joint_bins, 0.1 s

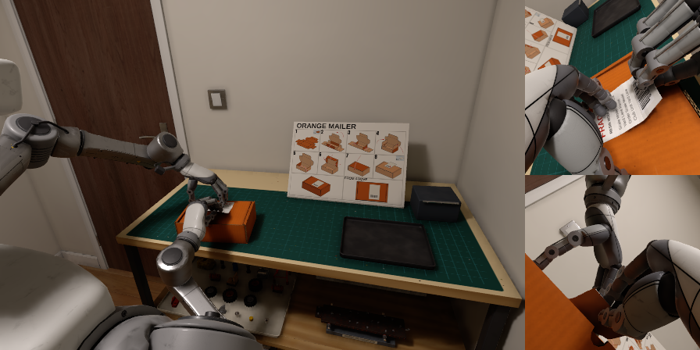R joints 29 2 -49 91 -72 -59 67, 665 60 948, 91 -15 -39, 41 18 89, 0, tips 17 44 134, 23 60 134, 7 58 136, -11 54 130. L joints 97 48 -116 69 -18 41 106, 726 111 936, 1 -2 -100, -27 96 -2, 81, tips 11 -2 134, 25 -100 136, 7 -100 135, -11 -101 132. Torso joints 655. Base. Camera -42 -355 1419, 86 30 -41, 29 -95 -7

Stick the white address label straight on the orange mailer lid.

128 128 128 127 128 128 128 5 128 127 128 128 130 128 128 130 128 128 129 128 126 127 128 127 128 127 127 199 128 128 128 128 128 128 128 128 128 128 128 128 128 128 128 128
